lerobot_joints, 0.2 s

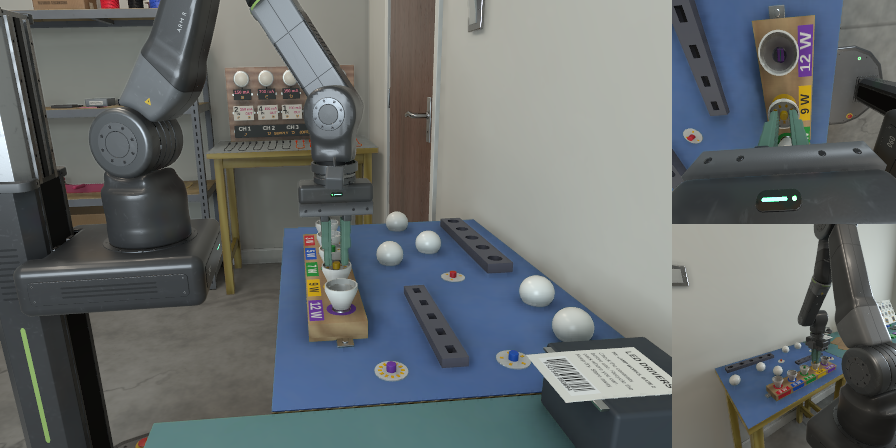R joints 18 36 111 0 33 73, 388 -175 877, -1 0 -100, -100 1 1, 15. Torso joints 472. Base. Camera 316 -899 1148, 10 95 -29, 99 -11 -2
{"j1.pos": 17.9, "j2.pos": 35.9, "j3.pos": 111.1, "j4.pos": -0.1, "j5.pos": 33.3, "j6.pos": 72.9, "grip.pos": 14, "t1.pos": 472.2, "forward.pos": 0.0, "left.pos": 0.0, "turn_left.pos": 0.0}

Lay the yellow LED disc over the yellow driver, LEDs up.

{"j1.pos": 19.1, "j2.pos": 33.3, "j3.pos": 109.5, "j4.pos": -0.1, "j5.pos": 37.5, "j6.pos": 71.8, "grip.pos": 24, "t1.pos": 472.2, "forward.pos": 0.0, "left.pos": 0.1, "turn_left.pos": 0.0}
